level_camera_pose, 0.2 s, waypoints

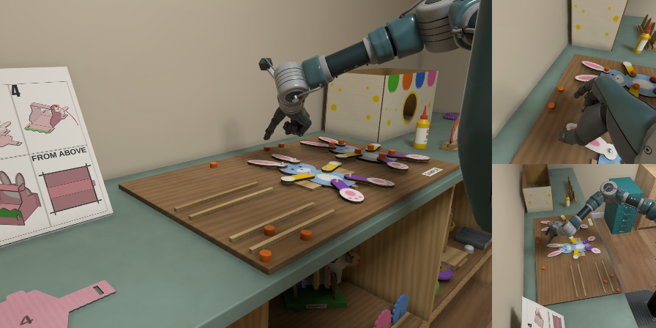R 92 232 1034, -39 82 42, 72 -1 69, 47, tips 15 5 125, 15 89 125, 6 43 74, -10 40 66, -21 39 60. Base. Camera 312, 0 30 95, 100 -1 0
R523558509461582542572499569047t500500500i500500500m500500500r500500500l500500500 B500500500

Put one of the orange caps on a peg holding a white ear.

R521558513461582542572499569032t500512500i500489500r500501499
